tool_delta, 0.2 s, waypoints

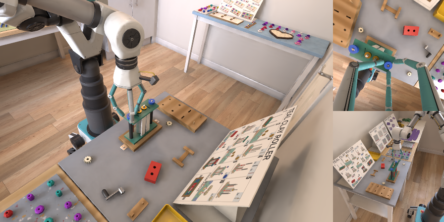R -83 485 470, 0 100 1, -68 1 -73, 35, tips 0 -22 199, 21 12 199, -21 13 199. Base. Camera 637, 7 69 72, 100 -10 0

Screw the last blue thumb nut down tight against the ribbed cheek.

R500499493499500485504t500494501i501499500m500500500 B500500500
